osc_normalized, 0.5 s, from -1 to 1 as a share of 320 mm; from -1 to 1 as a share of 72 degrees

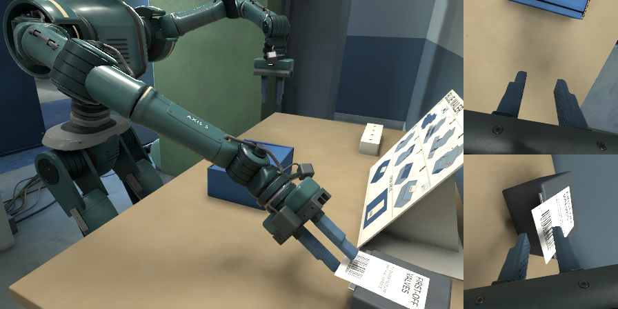R 744 -361 879, 82 -23 -52, 50 -14 85, 30. L 504 169 994, 2 1 -100, -100 8 -2, 36. Base. Camera 710 -788 1210, -30 87 -39, 94 34 2

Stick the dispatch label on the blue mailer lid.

[0.006, -0.004, -0.001, 0.000, 0.000, 0.000, 0.99, 0.000, 0.000, 0.000, 0.000, 0.000, 0.000, 0.34, 0.000, 0.000, 0.000]
